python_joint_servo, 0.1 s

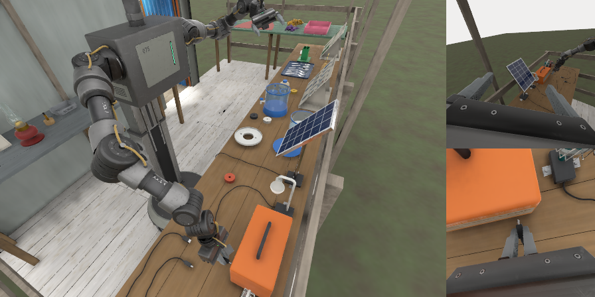R joints 73 36 -116 56 -34 0 113, 662 -424 850, 35 2 -94, 5 -100 0, 12. L joints -23 75 58 117 -48 31 -113, 452 431 1370, 66 -73 -19, -74 -59 -32, 110. Torso joints 872. Camera 825 -646 1635, -39 62 -68, 87 50 -4
right.servo_j([1.281, 0.635, -2.021, 0.970, -0.588, -0.007, 1.972])
right.gripper.move(0.012)
left.servo_j([-0.395, 1.309, 1.014, 2.050, -0.844, 0.549, -1.972])
left.gripper.move(0.110)
torso.move(0.872)

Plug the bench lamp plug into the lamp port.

right.servo_j([1.281, 0.635, -2.021, 0.970, -0.588, -0.006, 1.971])
right.gripper.move(0.000)
left.servo_j([-0.394, 1.308, 1.015, 2.051, -0.844, 0.549, -1.971])
